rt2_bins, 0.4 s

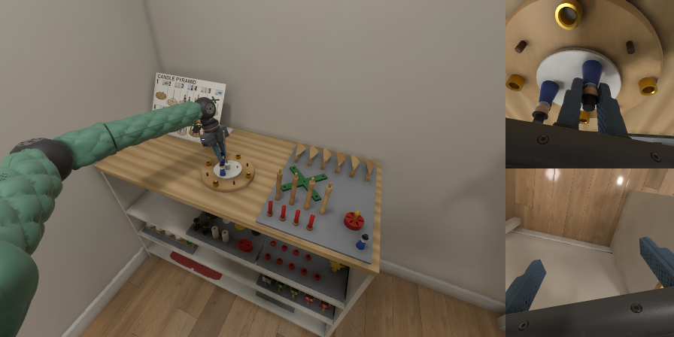R 549 -668 281, 0 5 -100, -25 97 5, 110. L 869 290 67, -16 -31 -94, 89 -46 0, 17. Base. Head 11 40. Camera 144 14 648, 75 15 -65, 19 -98 0

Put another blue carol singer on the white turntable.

0 131 144 117 131 126 149 0 128 128 128 128 128 128 255 128 128 128 128 128
